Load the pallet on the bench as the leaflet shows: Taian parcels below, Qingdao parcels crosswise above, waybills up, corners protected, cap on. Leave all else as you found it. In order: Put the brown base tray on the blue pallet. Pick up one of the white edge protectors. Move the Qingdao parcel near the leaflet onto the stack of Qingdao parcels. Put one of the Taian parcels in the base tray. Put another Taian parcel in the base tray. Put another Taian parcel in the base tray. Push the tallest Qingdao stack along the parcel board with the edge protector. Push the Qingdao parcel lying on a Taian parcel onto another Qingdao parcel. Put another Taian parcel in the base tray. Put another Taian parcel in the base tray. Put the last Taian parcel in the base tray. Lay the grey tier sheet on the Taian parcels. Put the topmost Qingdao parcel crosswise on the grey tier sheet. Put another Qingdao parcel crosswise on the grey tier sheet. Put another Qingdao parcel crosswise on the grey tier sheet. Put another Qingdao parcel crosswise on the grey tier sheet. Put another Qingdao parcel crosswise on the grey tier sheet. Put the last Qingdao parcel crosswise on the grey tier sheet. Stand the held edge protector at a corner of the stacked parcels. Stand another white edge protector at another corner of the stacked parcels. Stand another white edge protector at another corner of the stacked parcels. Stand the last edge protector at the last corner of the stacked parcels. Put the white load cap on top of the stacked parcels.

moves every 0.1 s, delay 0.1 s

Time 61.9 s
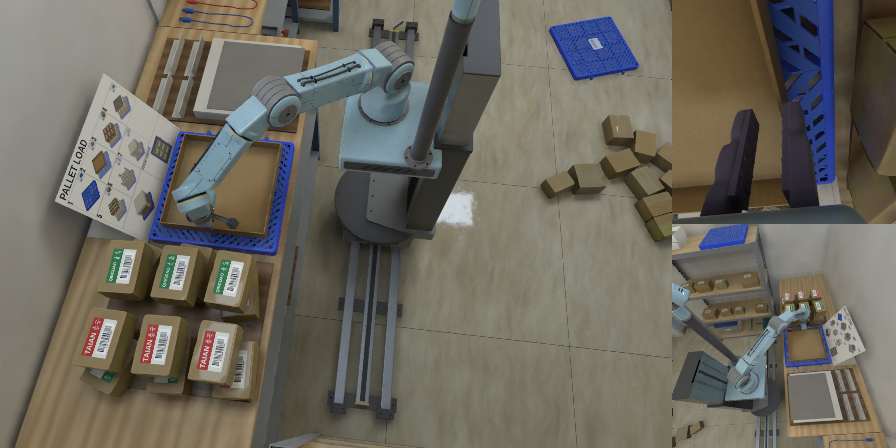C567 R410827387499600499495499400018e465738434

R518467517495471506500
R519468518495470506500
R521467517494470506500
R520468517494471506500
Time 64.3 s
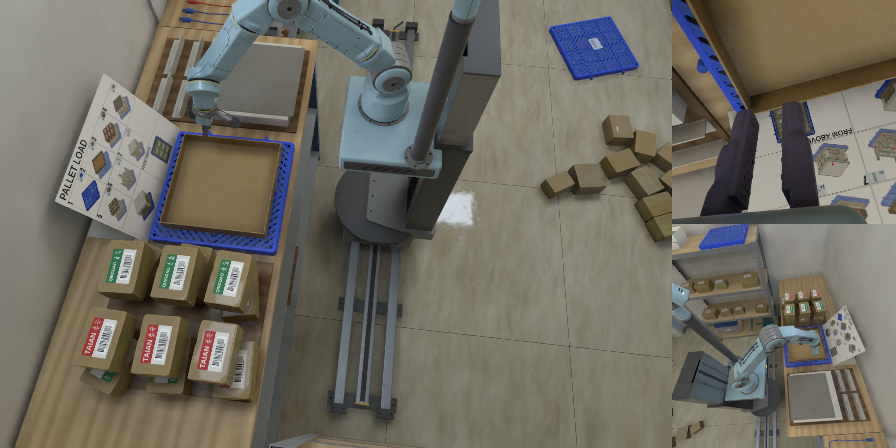C567 R403808456481598489483486403018e471704479

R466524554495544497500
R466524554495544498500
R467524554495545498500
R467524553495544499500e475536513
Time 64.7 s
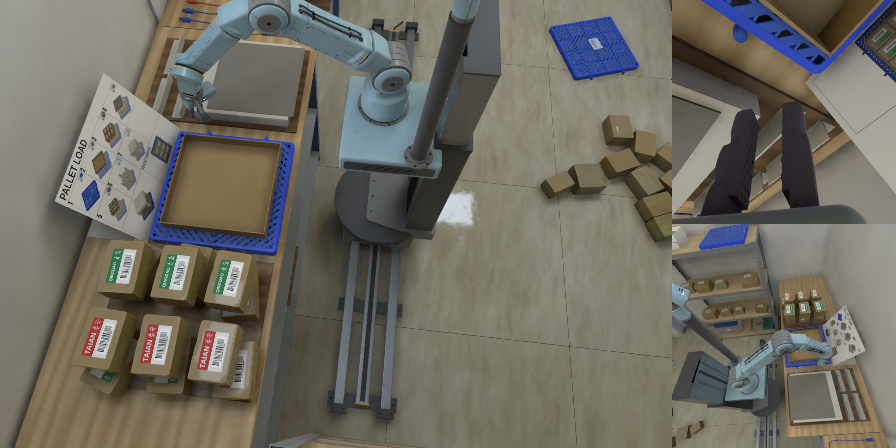C567 R387819480481598496424482437018e459716482

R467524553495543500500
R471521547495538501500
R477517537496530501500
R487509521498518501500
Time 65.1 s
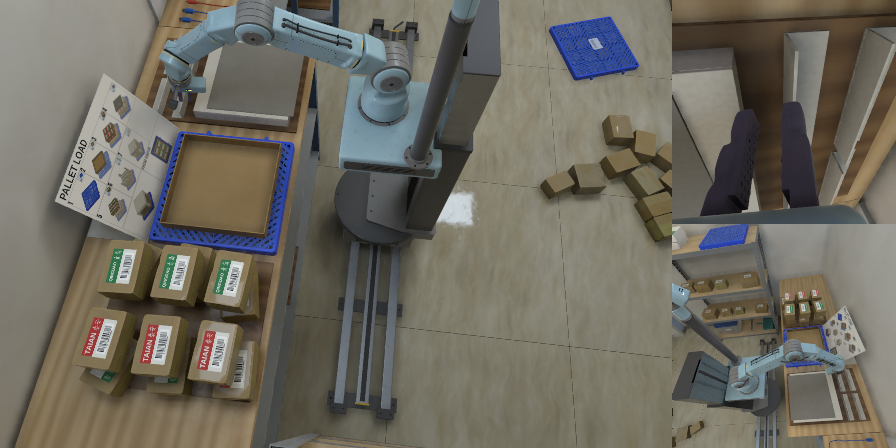C567 R374829502481598501402481496018e449732487

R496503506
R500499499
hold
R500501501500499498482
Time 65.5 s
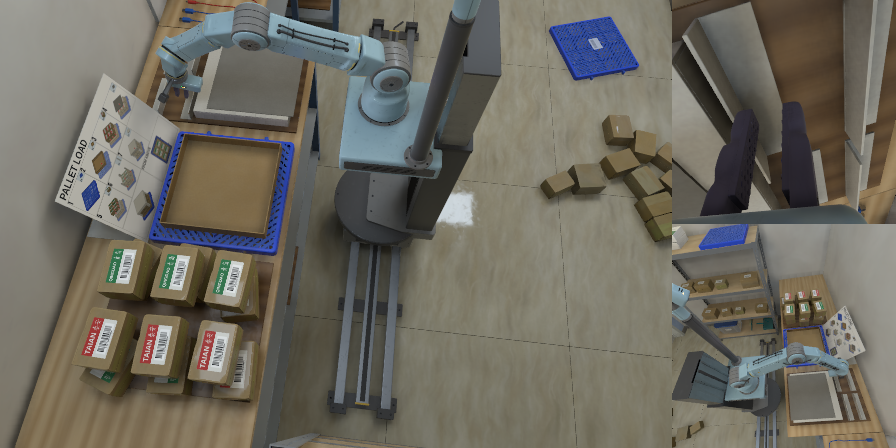C567 R370831508480598502403480512018e447737489

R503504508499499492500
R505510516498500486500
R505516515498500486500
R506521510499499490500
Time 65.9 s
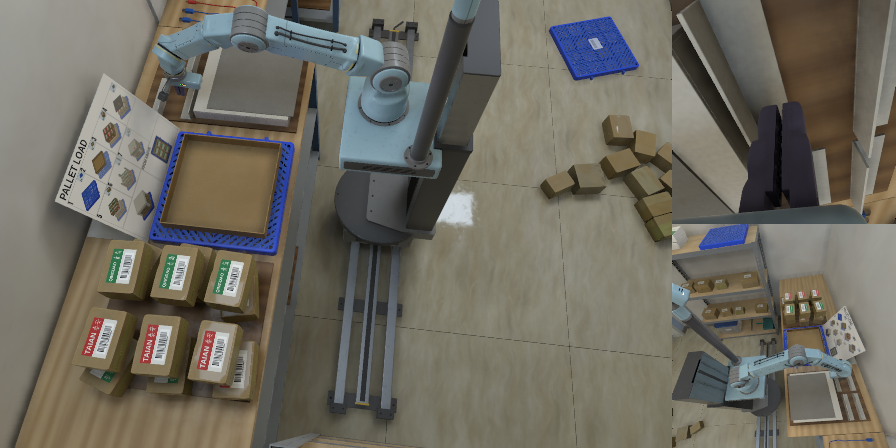C567 R371833511491600500401491512000e444743492

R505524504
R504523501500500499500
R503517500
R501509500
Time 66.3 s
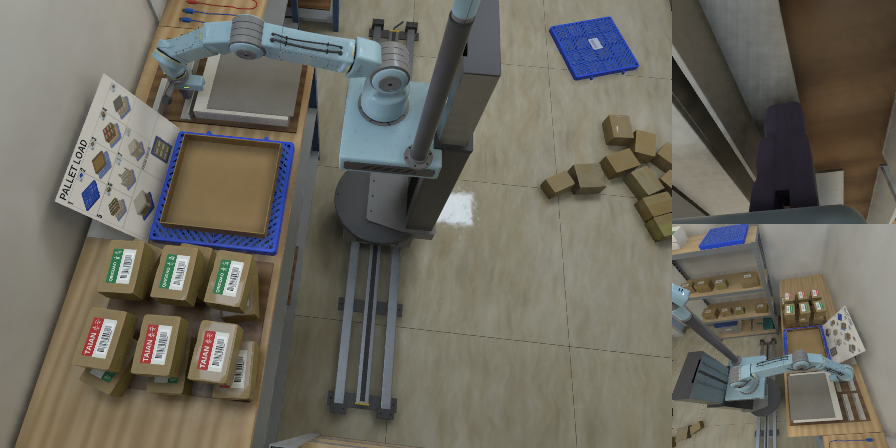C567 R373843514500600499401500511000e442752494

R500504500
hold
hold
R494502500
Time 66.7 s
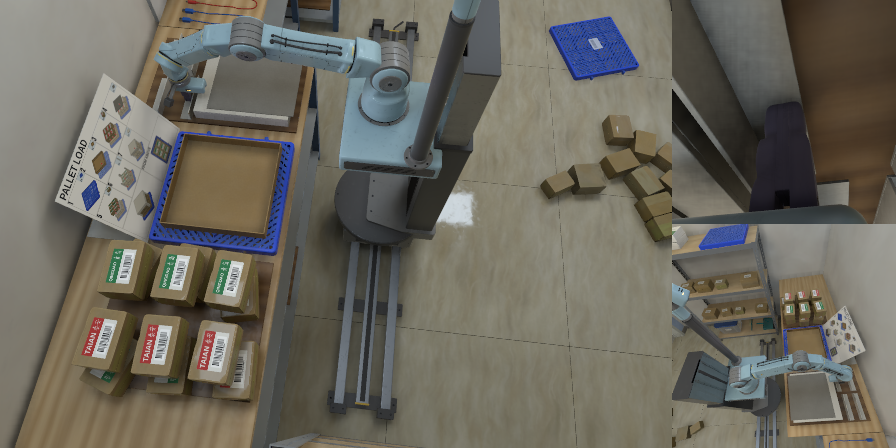C567 R374845514500600499401500511000e441753494

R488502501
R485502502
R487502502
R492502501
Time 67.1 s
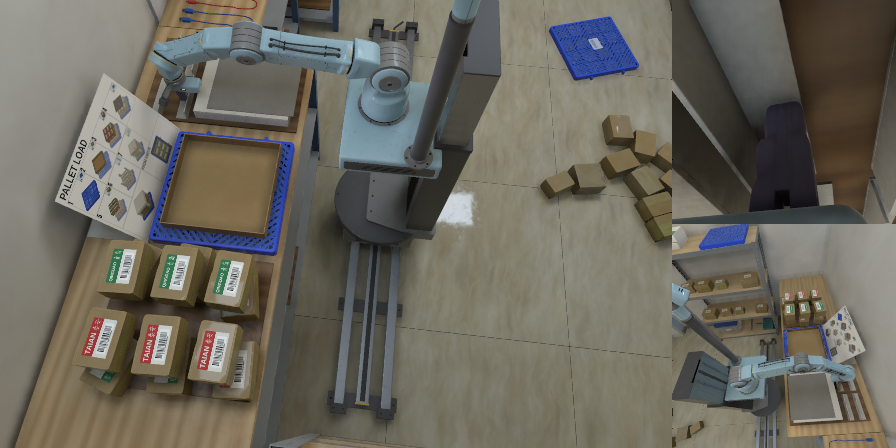C567 R369845514500600499401501511000e440758495

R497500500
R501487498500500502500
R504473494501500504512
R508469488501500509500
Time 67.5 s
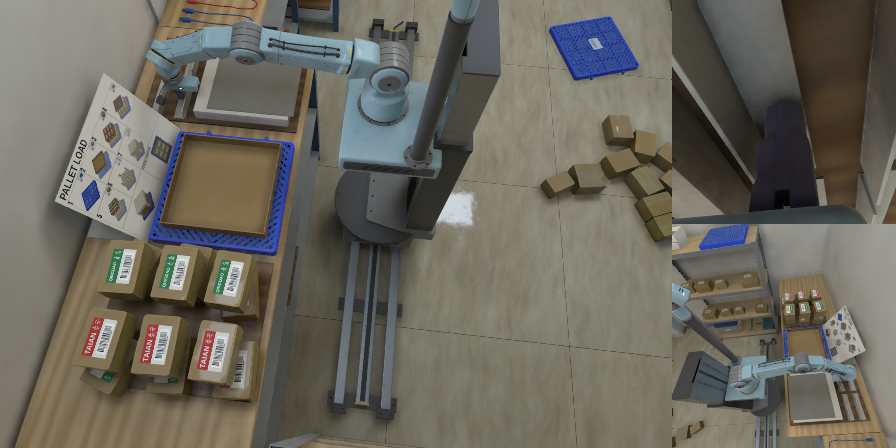C567 R368839514497600500401497511000e441754494

R509477484501500513500
R510482484502500513500
R506489489501500508500
R502495496
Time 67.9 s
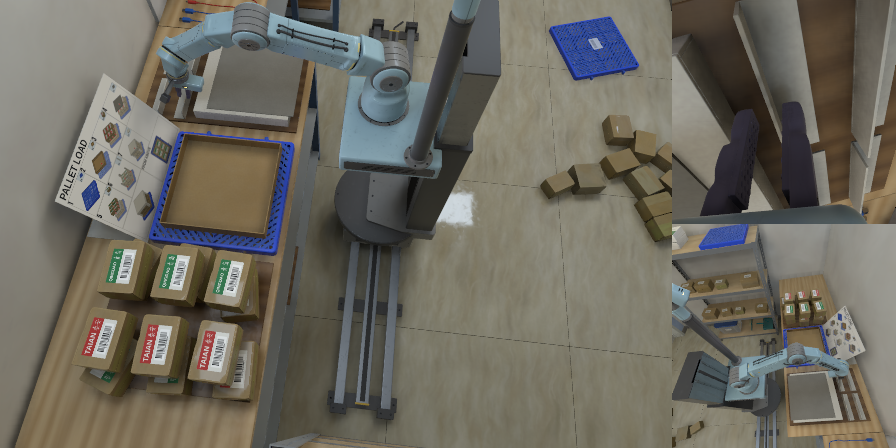C567 R372832508481598502402481511018e446738489

hold
R500500500
R500502500500500499500
R500512500500500493500
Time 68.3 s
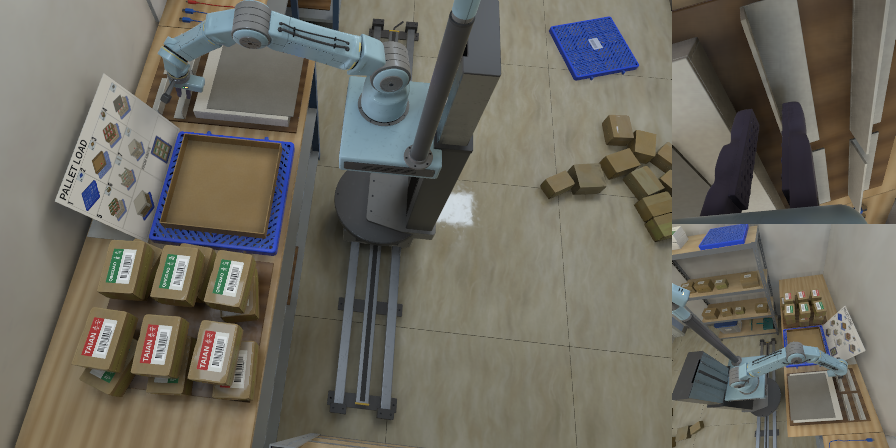C567 R372831507481598501402481511018e447736489

R499521501499499487500
R499525500499499486500
R500522501499500490500
R501517500499500495500
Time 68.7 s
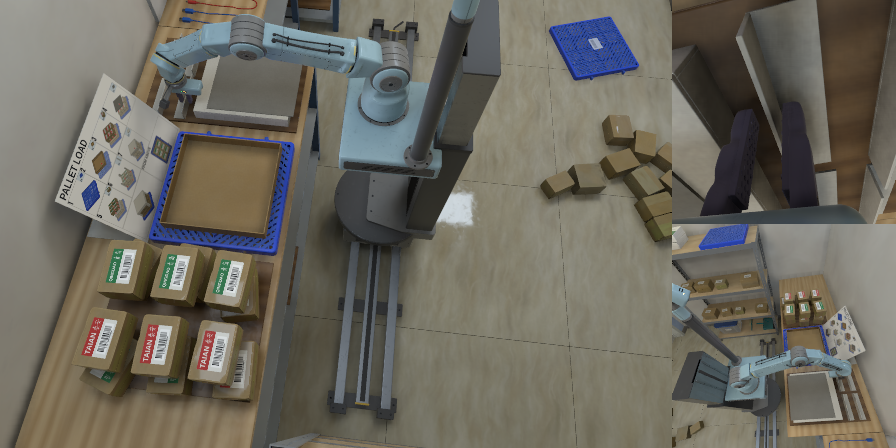C567 R372841507498600500401498510018e442750490

R500514500
R500510500
R500506500
R500503500
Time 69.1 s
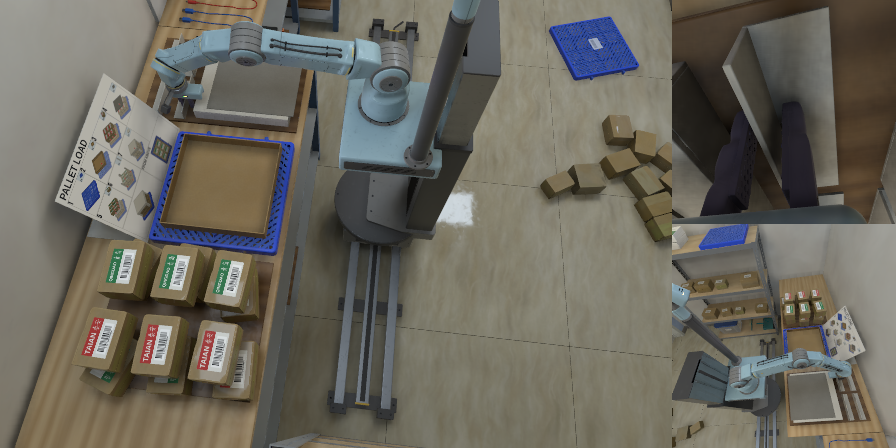C567 R372845507500600500401500510018e441754490

hold
hold
R502493500
R504486500
R503487500
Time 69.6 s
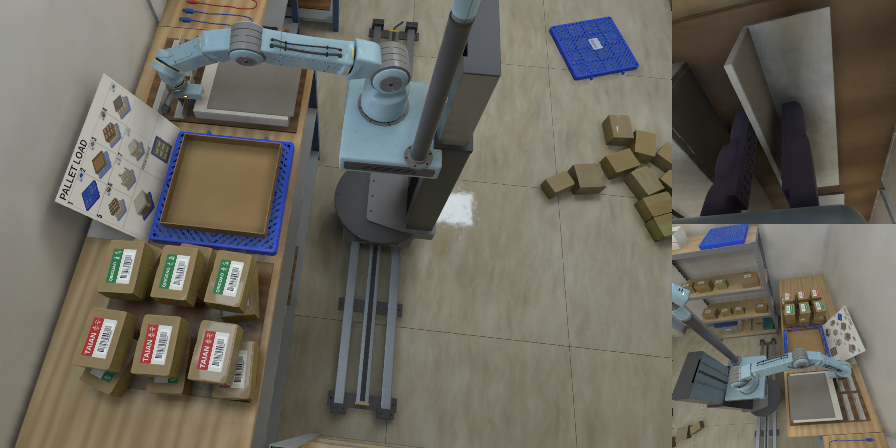C567 R373843507500600500401500510018e442751490

R501494500
R500499500500500499500
hold
hold
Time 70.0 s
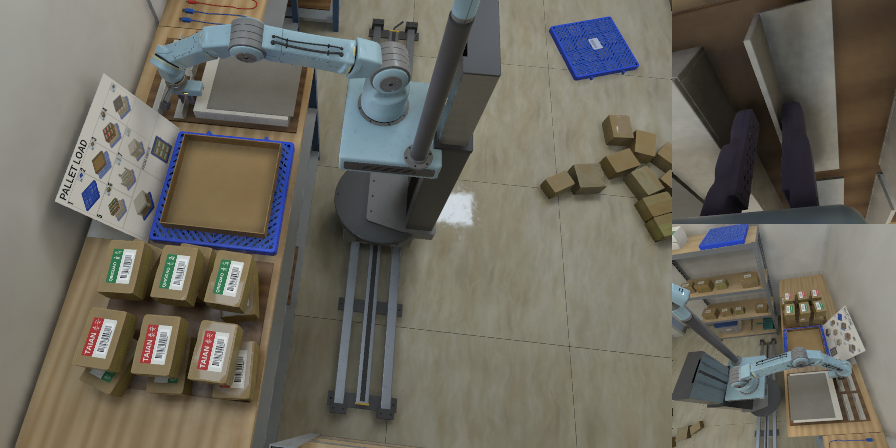C567 R373840507500600500401500510018e442750490

R500500500500500500482
hold
hold
hold
